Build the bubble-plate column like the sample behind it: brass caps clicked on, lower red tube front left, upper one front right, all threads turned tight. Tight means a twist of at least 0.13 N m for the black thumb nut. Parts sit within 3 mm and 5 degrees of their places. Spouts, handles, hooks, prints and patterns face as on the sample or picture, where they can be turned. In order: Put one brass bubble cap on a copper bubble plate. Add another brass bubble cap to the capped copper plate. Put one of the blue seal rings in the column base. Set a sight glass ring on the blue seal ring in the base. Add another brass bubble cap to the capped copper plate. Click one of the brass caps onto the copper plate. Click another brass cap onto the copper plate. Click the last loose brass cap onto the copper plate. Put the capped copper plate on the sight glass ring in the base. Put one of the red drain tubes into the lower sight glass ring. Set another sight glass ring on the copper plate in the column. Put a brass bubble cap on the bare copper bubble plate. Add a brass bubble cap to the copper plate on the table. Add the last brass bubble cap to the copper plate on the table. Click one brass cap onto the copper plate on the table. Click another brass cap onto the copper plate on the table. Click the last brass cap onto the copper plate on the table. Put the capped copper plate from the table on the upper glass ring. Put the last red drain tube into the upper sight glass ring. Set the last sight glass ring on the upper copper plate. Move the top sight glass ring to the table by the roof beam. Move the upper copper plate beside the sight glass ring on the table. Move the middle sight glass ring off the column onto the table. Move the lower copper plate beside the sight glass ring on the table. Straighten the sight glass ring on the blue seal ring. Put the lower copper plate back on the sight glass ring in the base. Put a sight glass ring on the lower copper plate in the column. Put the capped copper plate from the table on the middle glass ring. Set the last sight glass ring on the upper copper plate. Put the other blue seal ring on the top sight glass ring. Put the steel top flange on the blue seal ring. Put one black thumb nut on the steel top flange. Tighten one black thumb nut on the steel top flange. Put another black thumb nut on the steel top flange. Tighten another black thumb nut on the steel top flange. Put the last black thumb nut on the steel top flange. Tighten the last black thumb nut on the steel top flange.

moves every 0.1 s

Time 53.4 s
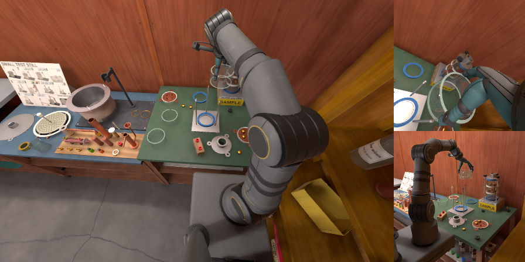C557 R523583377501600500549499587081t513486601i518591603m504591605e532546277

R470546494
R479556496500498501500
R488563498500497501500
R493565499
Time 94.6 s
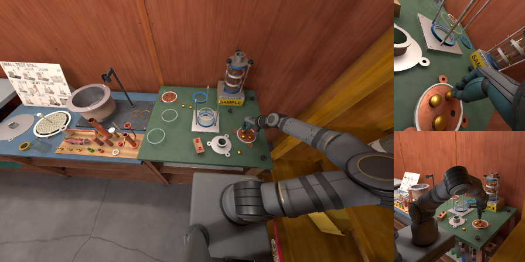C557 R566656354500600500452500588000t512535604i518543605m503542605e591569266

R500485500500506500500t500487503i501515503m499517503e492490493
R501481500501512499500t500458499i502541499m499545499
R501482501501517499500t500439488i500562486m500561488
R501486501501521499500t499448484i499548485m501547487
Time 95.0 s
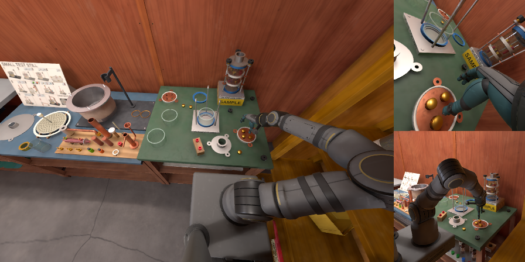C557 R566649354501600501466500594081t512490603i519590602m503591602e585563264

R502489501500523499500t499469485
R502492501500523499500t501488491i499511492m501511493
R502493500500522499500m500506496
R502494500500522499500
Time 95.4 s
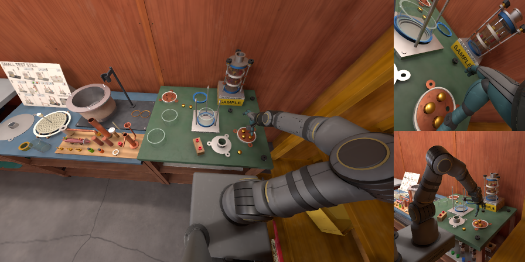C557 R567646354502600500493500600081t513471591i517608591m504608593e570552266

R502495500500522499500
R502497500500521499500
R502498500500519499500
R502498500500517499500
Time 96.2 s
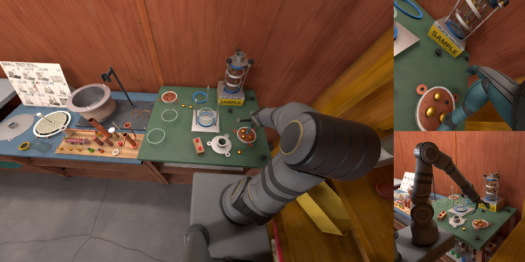C557 R568645354504600499537500593081t513470590i517608591m503609592e545545273

R503498500500521499500
R503498501500522499500
R503499501500523499500
R502500500500523498500
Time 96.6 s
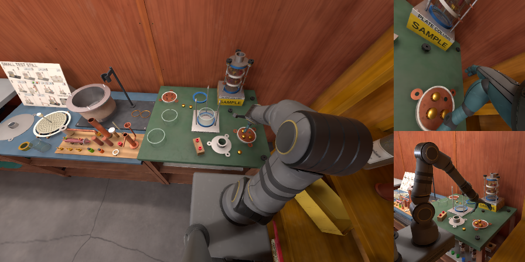C557 R569644354504600498557499582081t513470590i517608591m503609592e544545274

R502500500500523499500
R502500499499523499500
R502501499499522499500
R502501499499522499500
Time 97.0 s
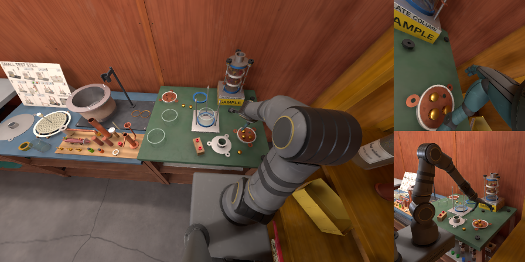C557 R569644353505600496580498560081t513470590i517608591m503609592e544546277

R502501500499522499500
R502501499499523499500e498505516
R502501499499523499500
R502501499499522499500
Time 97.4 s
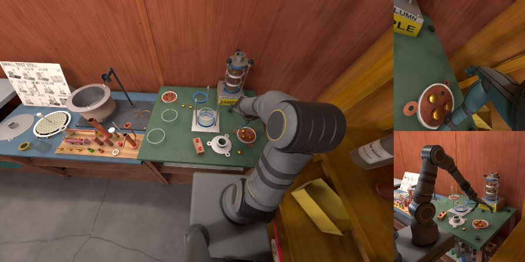C557 R570645353505600494592498539081t513470590i517608591m503609592e543548283

R503501500499522500500
R503501499499522500500
R503502499499522500500
R502502499499522499500
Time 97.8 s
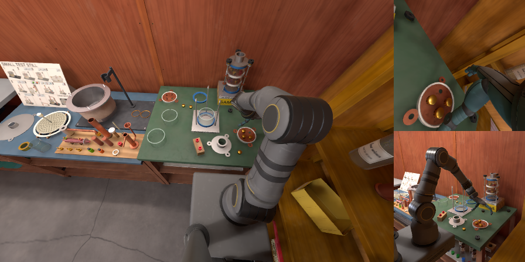C557 R571645352503600491600498509081t513470590i517608591m503609592e544550288

R502502499499523500500
R502502499499523500500
R502502499499522500500
R502502499499522500500
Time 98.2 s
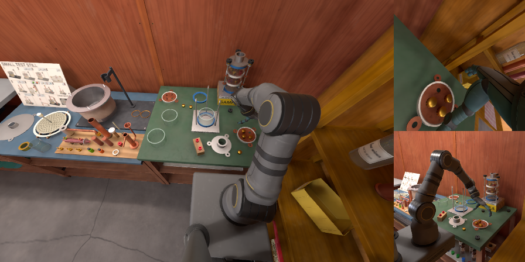C557 R571646352501599490598498481081t513470590i517608591m503609592e544554294

R502502499499522500500
R503502499499522500500
R503502499498522500500
R502503499498522500500
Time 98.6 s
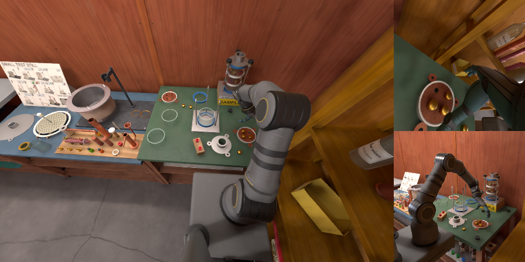C557 R572647351497599488589497455081t513470590i517608591m503609592e546557300

R502503498499523500500
R502504498499523500500
R502504498499522501500
R502505499499522501500
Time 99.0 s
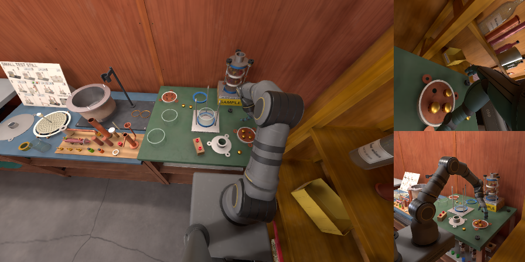C557 R572648351494599488574497432081t513470590i517608591m503609592e547562304

R502505499499521501500
R501506499499519501500
R501505500500515501500
hold
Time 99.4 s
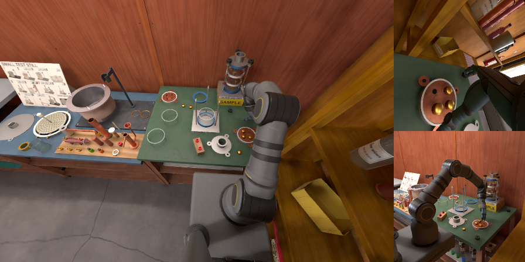C557 R572650350491599489558497419081t513470590i517608591m503609592e549566308

hold
R500500500
hold
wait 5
R500508499
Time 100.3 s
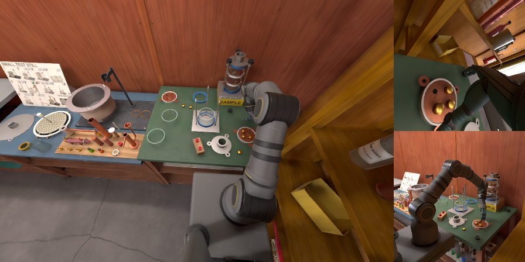C557 R572650351490599490556497417081t513470590i517608591m503609592e549566308

R499517499
R498525498
R497527498e504511508
R497525498500501500500
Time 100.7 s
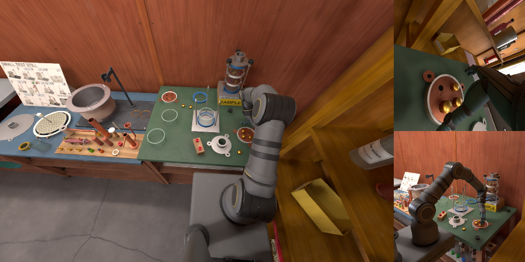C557 R571659350490599489556497417081t513470590i517608591m503609592e550569310

R498523498
R498518499
R498514499
hold
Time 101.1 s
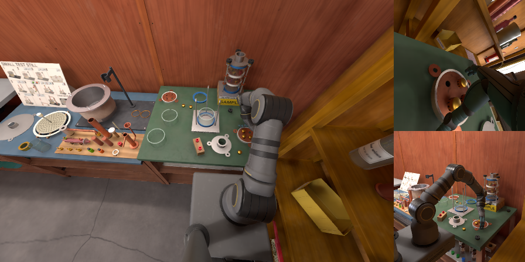C557 R571665349490599490555497417081t513470590i517608591m503609592e550572312

hold
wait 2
Rt499504504i500496503m500495504
hold
Rt500504504i500496503m500495504
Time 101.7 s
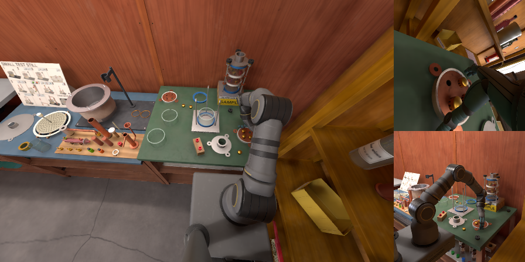C557 R570665349490599490555497417081t513473593i517606593m503606595e550572313

Ri500497503m500495504
Ri500497503m500495504
Rt500501501i500497503m500494504
Rt500503502i500495504m500494504
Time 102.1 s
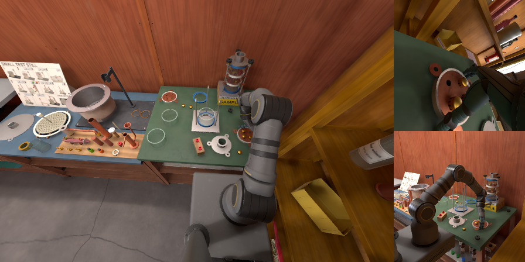C557 R570665349490599490555497417081t513475595i517602596m503600600e550572313

Rt500503502i500494504m500494503
Rt500504502i501493504m500499500
Ri501493504
Ri500497501m500497500
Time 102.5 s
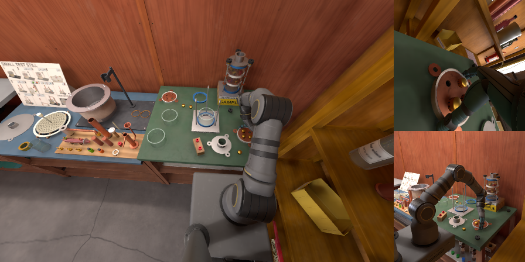C557 R570665349490599490555497417081t513478597i518597600m503597601e550572313

Rt500509504i499492503m500494502
Rt501517506i499487504m500491503
Rt501519506i499485504m500491502
Rt501520506i499484505m500490503
Rt500520506
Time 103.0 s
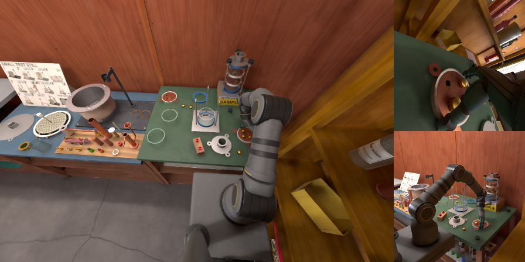C557 R570665350490599490555497417081t514480598i517596600m503595602e550572313

hold
Ri500484505m501490502
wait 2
R500492500500499500500
R500481500500497500500
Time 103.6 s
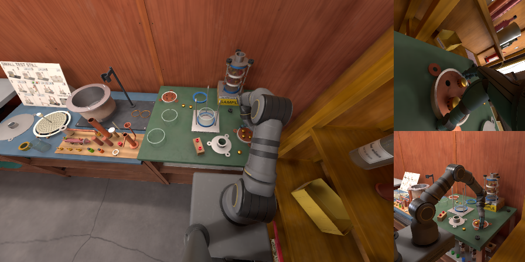C557 R570665350490599489555497417081t514481599i518596600m503595603e550572313

R499465503500493500500
R498454505500487500500t500520506i499484505m500490503
R496451508500482500500t500519503i500486504m500489502
R494453509500479499500t500515502i500489503
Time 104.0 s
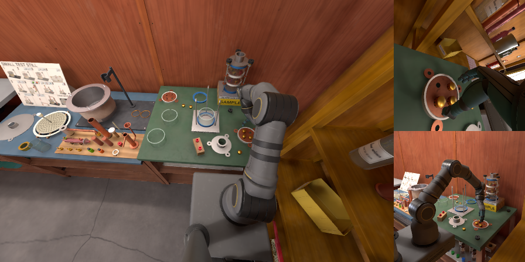C557 R570651351492599488566497425066t513502605i517578606m504583606e548565307

R494464509500482500500t500485497i500501499m500498500
R496479506499489500500t500484498i500507497m500497499
Rt500491499m500496500
Rt500505500i500500499m500495500
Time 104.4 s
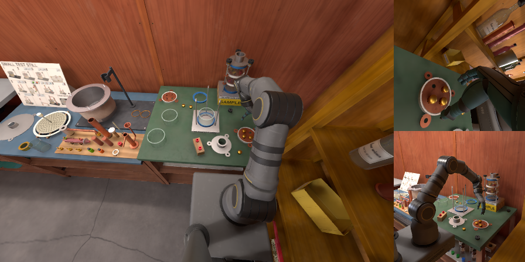C557 R568641353494599487577497437071t513494604i517578606m504578605e545561304

Ri500495500m500495500
Rt500505500i500494500m500495500
Rt500504500i500495500m500495500
Rt499505500i500495500m500495500
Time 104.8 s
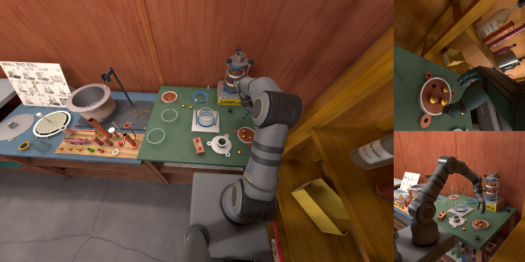C557 R568641353494599487577496437058t513502605i517573605m504571606e545561304

Ri500495500m500495500
Rt500504500i500495500m500495500
Rt500504500i500495500m500494500
Rt500504500i500495500m500494500
